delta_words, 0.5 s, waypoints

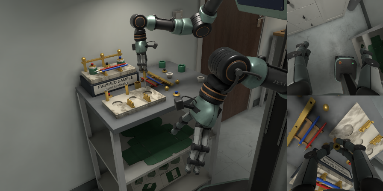R -21 405 1066, 6 100 -7, -22 -5 -97, 1, tips 0 -10 145, 12 10 147, -12 7 146. L 80 392 449, -41 91 -7, -16 0 99, 126, tips 0 75 145, 12 -74 147, -12 -74 147. Base. Camera 534, -3 46 89, 100 6 0

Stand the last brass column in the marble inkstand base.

R down 56 near 1 tipaway 1 close 1t500511495i500487494m500496498 L right 0 B500500500
